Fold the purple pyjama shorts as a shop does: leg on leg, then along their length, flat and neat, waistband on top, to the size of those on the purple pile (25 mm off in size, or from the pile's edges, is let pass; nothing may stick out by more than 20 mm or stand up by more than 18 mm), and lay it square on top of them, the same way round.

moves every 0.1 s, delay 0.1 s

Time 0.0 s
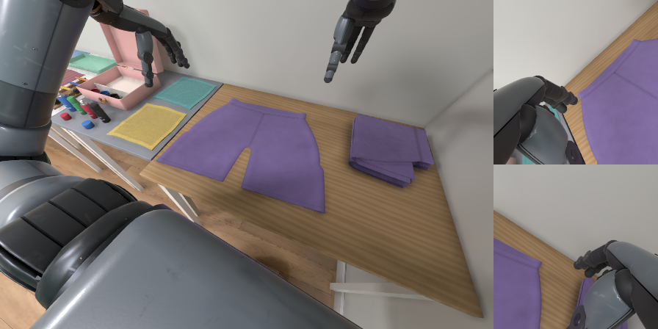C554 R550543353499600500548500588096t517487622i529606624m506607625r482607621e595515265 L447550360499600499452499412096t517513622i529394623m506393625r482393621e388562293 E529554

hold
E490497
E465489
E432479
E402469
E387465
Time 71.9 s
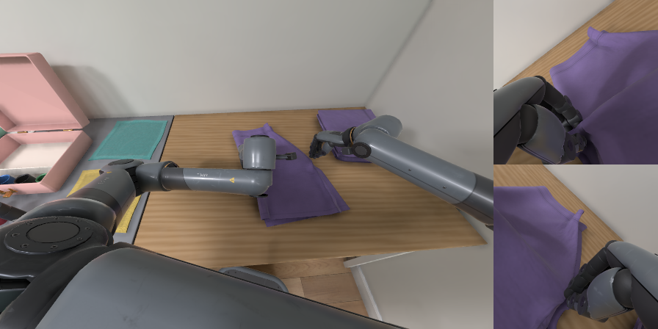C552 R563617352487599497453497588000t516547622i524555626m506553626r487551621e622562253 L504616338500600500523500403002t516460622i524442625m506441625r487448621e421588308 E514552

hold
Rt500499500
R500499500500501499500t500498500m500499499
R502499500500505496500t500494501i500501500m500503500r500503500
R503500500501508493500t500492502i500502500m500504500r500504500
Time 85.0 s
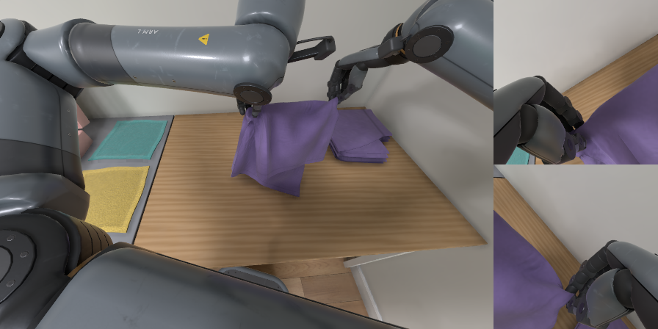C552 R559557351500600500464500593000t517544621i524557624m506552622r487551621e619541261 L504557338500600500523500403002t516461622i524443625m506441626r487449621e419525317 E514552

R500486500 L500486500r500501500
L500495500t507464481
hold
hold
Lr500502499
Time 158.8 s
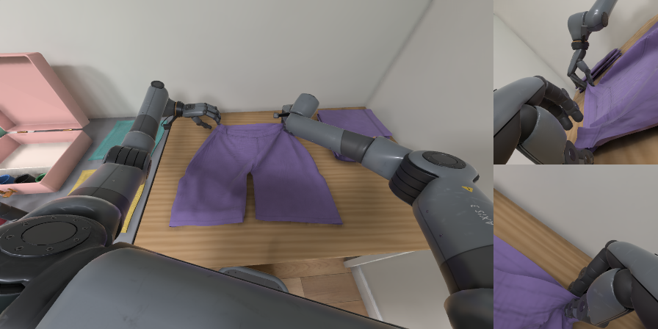C552 R542621404500599514500486599000t514537624i524550625m506551626r487547621e584564292 L459620401557581514418557500038t516480624i526426624m506426624r485426621e424581313 E514552

L481492498500500513500m500498500
L491489497499500514500
L501487498498501513500
L505488498497501513500
L506488499497501512500e496492502
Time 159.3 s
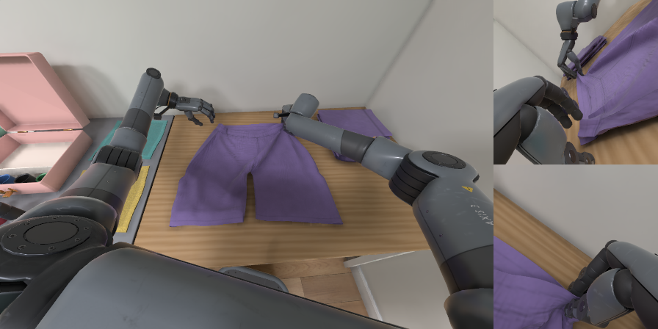C552 R542621404500599514500486599000t514537624i524550625m506551626r487547621e584564293 L453615401537592512407538500043t516483624i526423624m506423624r485423621e419580312 E514552

L506488498497501512500
L506487498497501512500
L509490498496501513500
L512493498496500514500
L514494498496500513500
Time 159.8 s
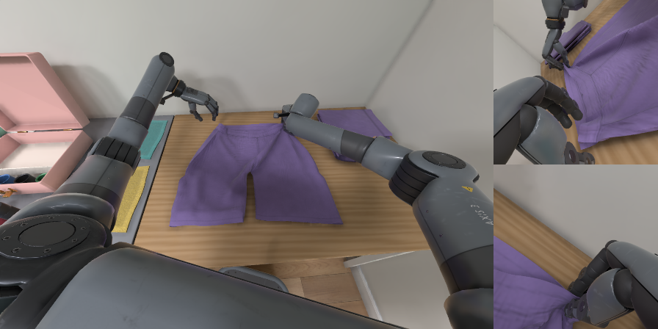C552 R542621404500599514500486599000t514537624i524550625m506551626r487547621e584564293 L456609399514599505401514500043t516483624i526423624m506423624r485423621e419576314 E514552

L513494498496500512500
L508496499498500508500
hold
hold
hold
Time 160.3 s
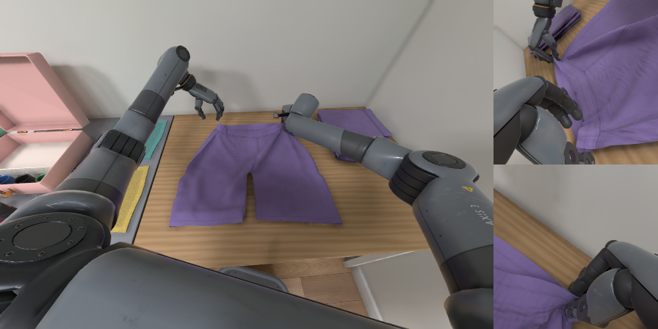C552 R542621404500599514500486599000t514537624i524550625m506551626r487547621e584564293 L460608399499600501400499500043t516483624i526423624m506423624r485423621e422573316 E514552

L500506502499500502500
L500511505499500505500
L500513507500501506500
L500514506501501505500
L499513504501500503500
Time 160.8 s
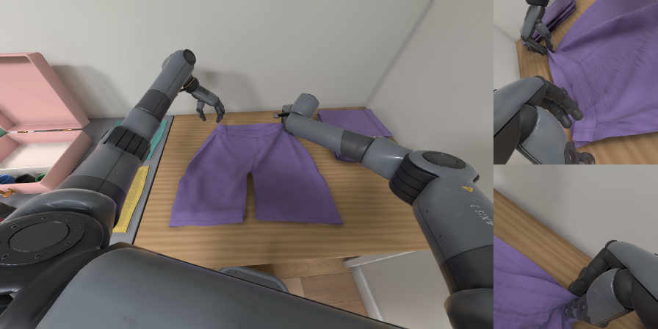C552 R542621404500599514501486599000t514537624i524550625m506551626r487547621e584564292 L459612401493600500400493501043t516483624i526423624m506423624r485423621e425571318 E514552

L498514501
L498514500
L498515500
L498513501
L496513502
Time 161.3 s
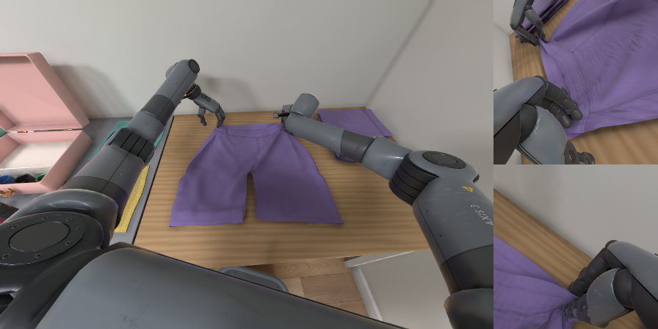C552 R542621404500599514500486599000t514537624i524550625m506551626r487547621e584564292 L459620401491600500400491501043t516483624i526423624m506423624r485423621e427573318 E514552

L496510501
L496506500
L495503500
L493502501
L491501501
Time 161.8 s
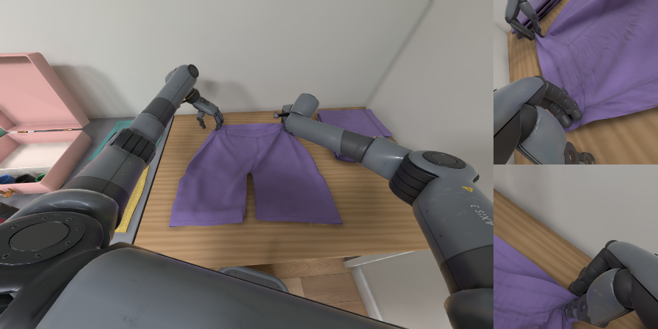C552 R542621404500599514500486599000t514537624i524550625m506551626r487547621e584564293 L456624402492600501400492501044t516483624i526423624m506422624r485423621e428573318 E514552

R500500500 L490501501
L490501501
L491501502i500500501
L494501501
hold
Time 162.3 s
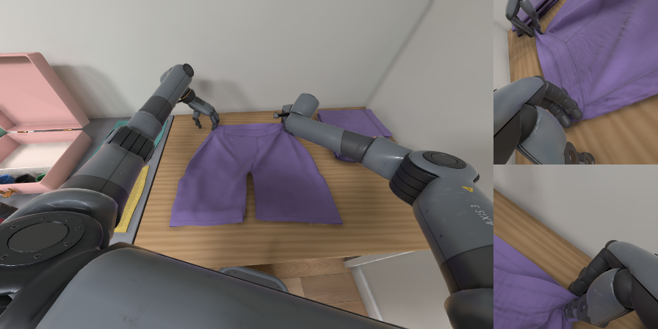C552 R542621404500599514501486599000t514537624i524550625m506551626r487547621e584564292 L451624403492600500400492500044t516483624i526422625m506423624r485423621e427572319 E514552

hold
Li500502500
L500499500t500498500i500504500m500502500r500502500
L500490500t501495499i500504499m500501500r500505500
L502480500t500498500m500502500r500502500
L514477500500500495500t500496500i500504500m500505500r500504500
L525482500500500491500i500504500r500505500
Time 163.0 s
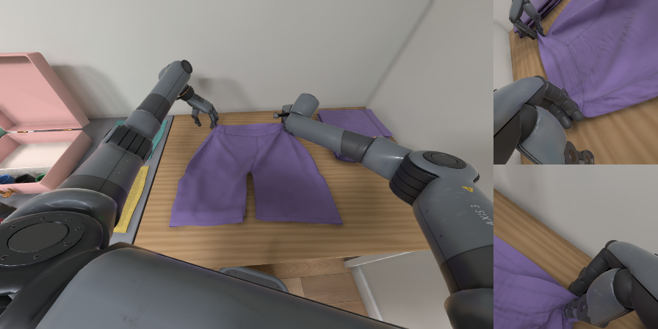C552 R542621403500599514500486599000t514537624i524550625m506551626r487547621e584564292 L451620402491600500400491500039t517480623i526426624m506424624r485426621e426571319 E514552

L521489501t500496500i500504500m500505500
L510495501500500498500t500499500i500501500m500500501
Lt501491498i500505499m500502499
Lt500499500i500501500m500501500
Lt500496500i500503500m500502500
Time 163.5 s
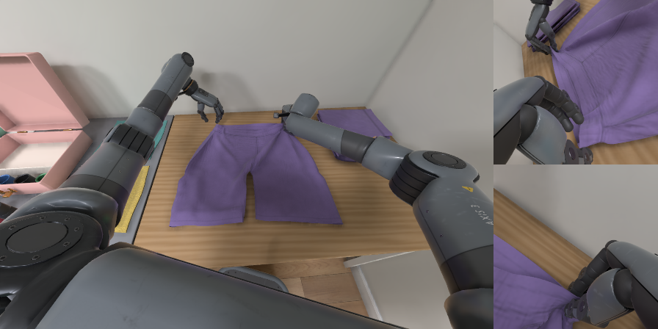C552 R542621403500599514500486599000t514537624i524550625m506551626r487547621e584564292 L459615403500600500400500500029t517476623i526430624m506429625r485431621e428571319 E514552

Lt501490498i500506499m500504499
L502501500t500500501i500500501m500501500
L509507498t500504501i500498501
L515514497
L512519497
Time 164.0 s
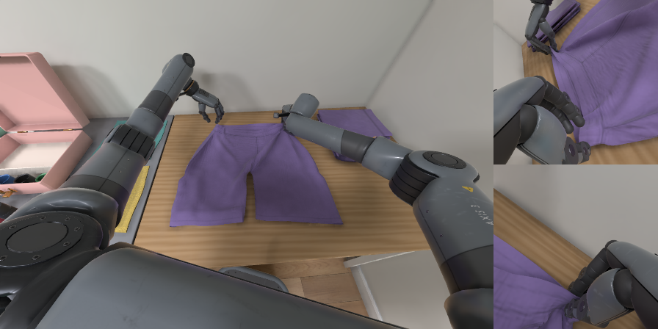C552 R542621403500599514500486599000t514537624i524550625m506551626r487547621e584564292 L461616403500600500400500500023t517472623i525433625m506432624r485431621e428572319 E514552

L505519499
L501517499
L500512500
L500507500
hold
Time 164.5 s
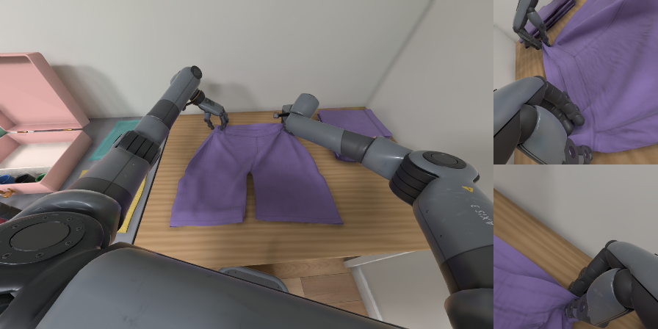C552 R542621403500599514500486599000t514537624i524550625m506551626r487547621e584564292 L464625402500600500400500500027t517475624i525432625m506432624r485431621e430575318 E514552

hold
Li500499500
Lt500497500i500502500m500502501r500503500
Lt500494499i500504499m500501500r501507500
Lt501486497i499508498m500503499
Lt502480494i499512497m500505498r500505500
Lt502481493i499512496m500506498
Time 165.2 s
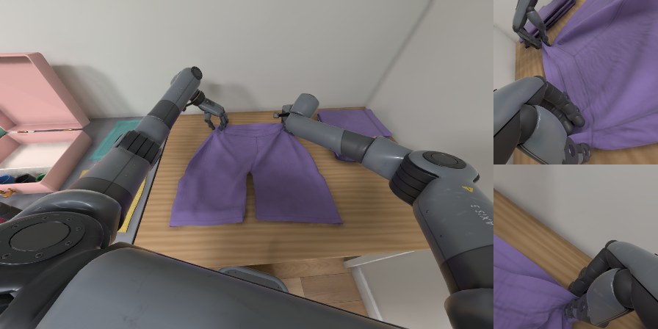C552 R542621404500599514500486599000t514537624i524550625m506551626r487547621e584564293 L464625402500600501400500500018t517470623i525436624m506433624r486437621e430575318 E514552

Lt502478491i499514495m500508498r500502500
Lt502480491i499514495m500508498r500502500
Lt503477489i499516494m500508498r500502500
Lt503476487i499518493m500509497r500503500
L500501500t504475487i498519492m500509497r500504500
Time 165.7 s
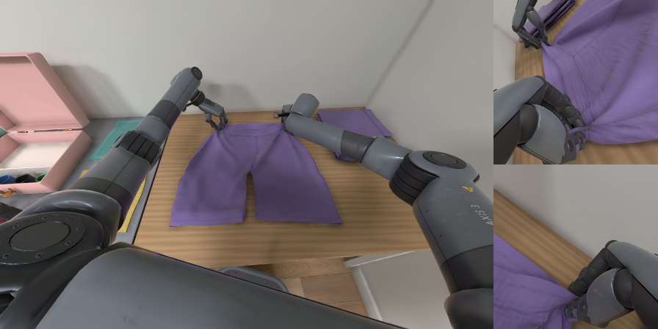C552 R542621404500599514500486599000t514537624i524550625m506551626r487547621e584564293 L464625402500600501400500500000t518457620i525441623m506439623r486441621e430575318 E514552

Lt504475486i498520491m500510496
Lt504474486i498521491r500503500
Lm500510496
hold
Lt504473485i498522491m500510496r500501500
hold
Lm500510496r500501500
Lt505472485i498522490m500511496r500501500
Lr500501500
L499501500i498523490r500501500
L498499500t505471484m500511495r500501500
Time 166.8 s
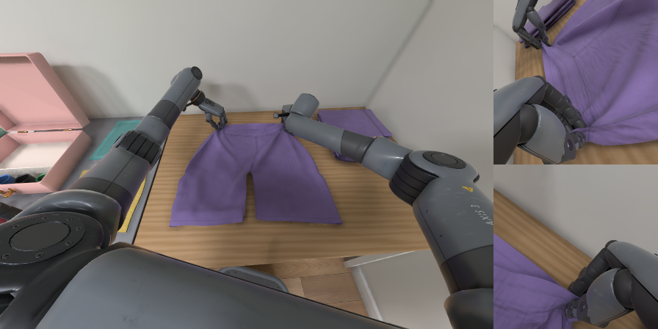C552 R542621404500599514500486599000t514537624i524550625m506551626r487547621e584564293 L464625402500600501400500500000t517457621i525442624m506441624r487446621e430575318 E514552

L497496500r500501500
L497493501i498524489m500511495r500501500
L497492501
L495494501t505470483r500501500
L492496501
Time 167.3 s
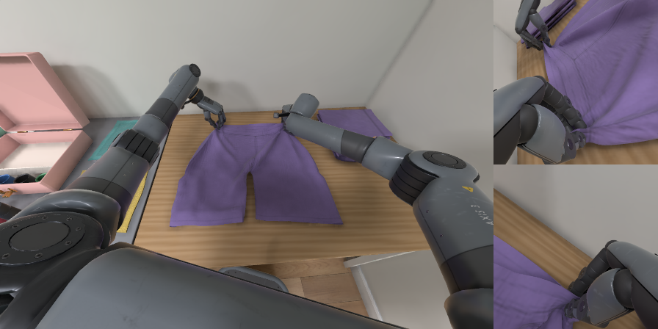C552 R542621403500599514501486599000t514537624i524550625m506551626r487547621e584564292 L463623402500600500400500500000t517457621i524442625m506442624r487448621e430574318 E514552

L490498501
L490498501
hold
L498499500m500511495
hold
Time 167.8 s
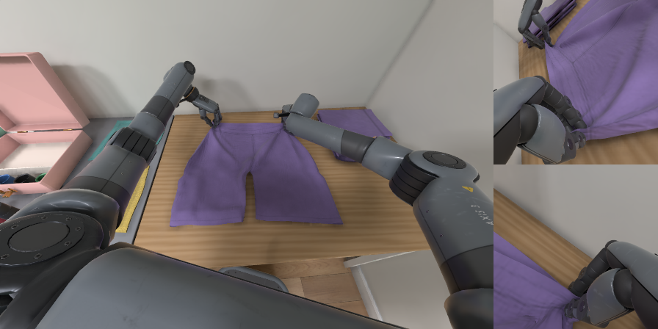C552 R542621403500599514500486599000t514537624i524550625m506551626r487547621e584564292 L459621402500600500400500500000t517457621i524442625m506442624r487448621e429573319 E514552

hold
L500500500
hold
L498500500
L496500501
L495500501
L494500501
L494500501
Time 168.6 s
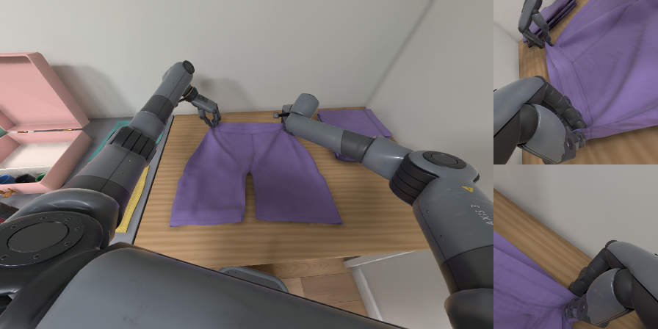C552 R542621403500599514500486599000t514537624i524550625m506551626r487547621e584564292 L457621403500600500400500500000t517457621i524442625m506442624r487448621e429572319 E514552

L495499501
L496500501
hold
hold
hold
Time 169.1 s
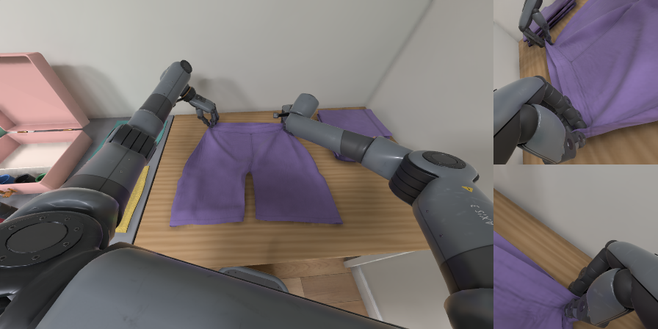C552 R542621403500599514500486599000t514537624i524550625m506551626r487547621e584564292 L455621403500600500400500500000t517457621i524442625m506442625r487448621e429571319 E514552

R500503500
R499505500
R500504500t505522491i499490495m500495496r500504500
Rt503507497i500504500m500503498r499508500
Rt502496499i501509499m500509499r499509500
Rt502494500i501511500m500509499r499508500
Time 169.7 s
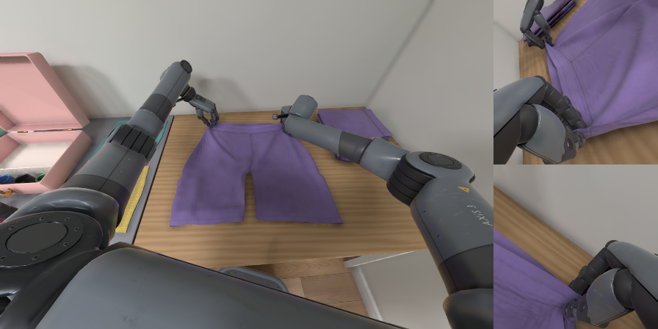C552 R541623404500599514501486599000t515538624i524552625m506553625r487551621e583564293 L455621403500600500400500500000t517457621i524442625m506442624r487448621e429571319 E514552

Rt502493500i501509499m500507499r499507500
Rt501494500m500503500
Rt501496500i500501500m500500501 L500499500
Rt500495501i500502501m500503501r500505500
Rt499494500i500505500m500506500r499507500
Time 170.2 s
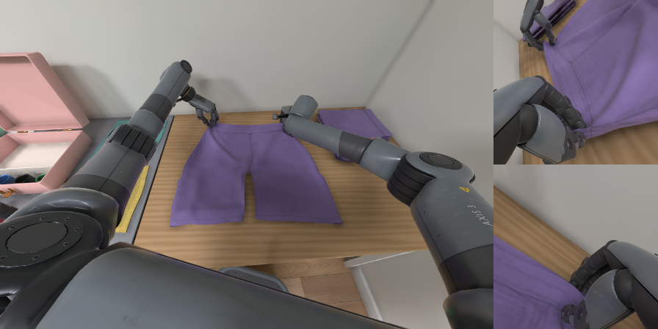C552 R541623404500599514501486599015t517531623i525563624m506562624r486561621e583564292 L455621403500600500400500500000t517457621i524442625m506442624r487448621e429571319 E514552

hold
Ri500503500
Rt500499500
Rr500501500
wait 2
R501500508t500499500i500501500m500501500r500501500
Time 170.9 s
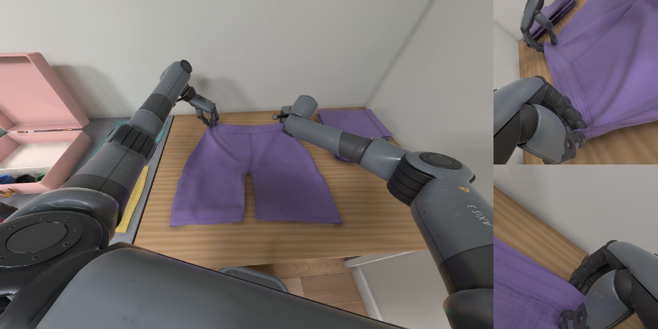C552 R541623404500599514501486599026t517526623i525568625m506568624r486568621e583564292 L455621403500600500400500500000t517457621i524442625m506442624r487448621e429571319 E514552

R501500516
R501498520
R501494520
R501483516
R501472509500499499500e493483506
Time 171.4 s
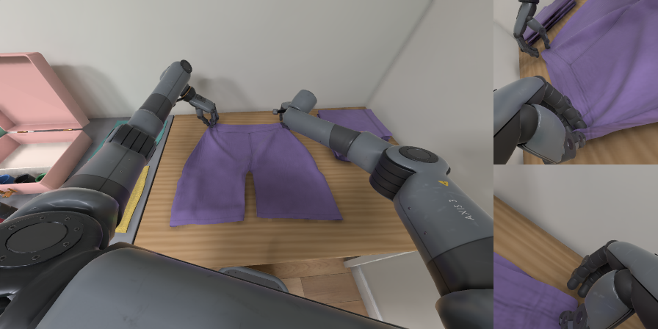C552 R542622411499599514500486599028t517524623i526569625m506569624r485569621e574563296 L455621403500600500400500500000t517457621i524442625m506443624r487448621e429571319 E514552

R500471497500495500500e514482500
R498476485501491500500
R498480480501489501500
R498481478500488501500
R496485471499486500500
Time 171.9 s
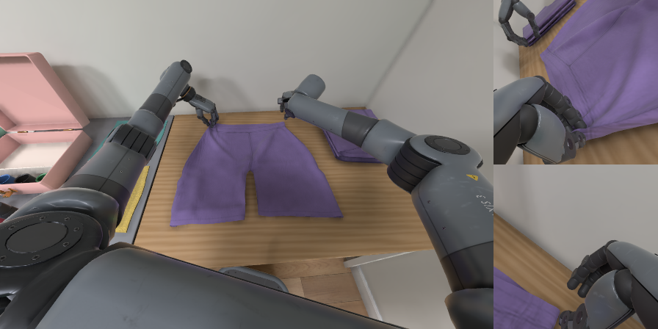C552 R541609409498599514489485598028t517524623i526569625m506569624r485569621e582556295 L455621403500600500400500500000t517457621i524442625m506443624r487448621e429571319 E514552

R494492464499485500500
R494495461499484500500
R495494460499484500500e529491481
R494494461499484500500e525489482
R493495460499484500500e523491481
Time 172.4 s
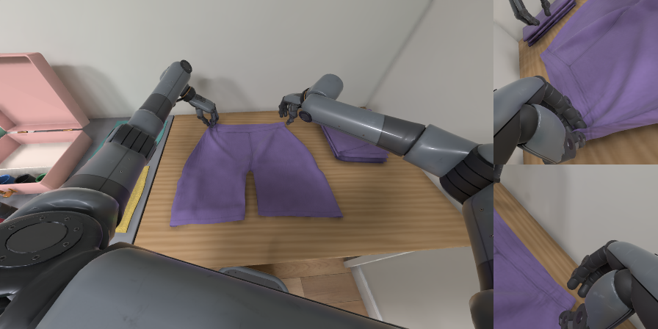C552 R539603390495599513462486592028t517524623i526569625m506569624r485569621e599553285 L455621403500600500400500500000t517457621i524442625m506443624r487448621e429571319 E514552

R494496460499484499500e521491481
R494495461499483499500
R494494461499483500500
R494494463499485500500
R497497477499491500500
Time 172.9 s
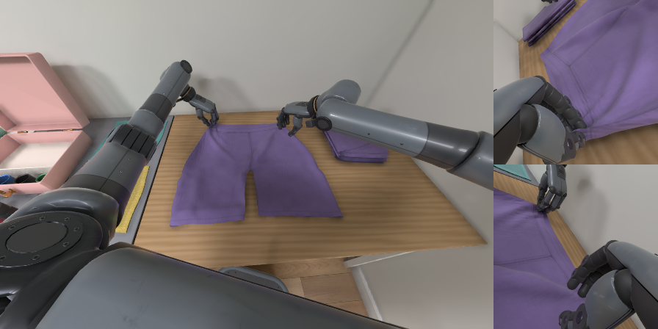C552 R535600369492599510436487576028t517524623i526569625m506569624r485569621e610548275 L455622403500600500400500500000t517457621i524442625m506443624r487448621e429571319 E514552

R499500492
R499501499499499500500
hold
hold
R490500485500495499500
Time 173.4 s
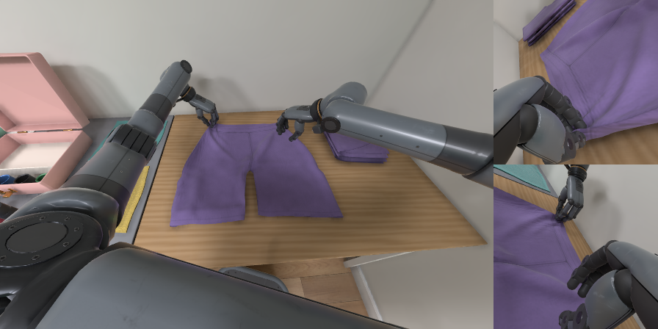C552 R535600363491599509430488570028t517524623i526569625m506569624r485569621e612547272 L455622403500600500400500500000t517457621i524442625m506443624r487448621e429571319 E514552

R481501471500490499500
R477502466500489499500
R477502466499489498500e503495497
R476502466499489498500
R477502467499488499500
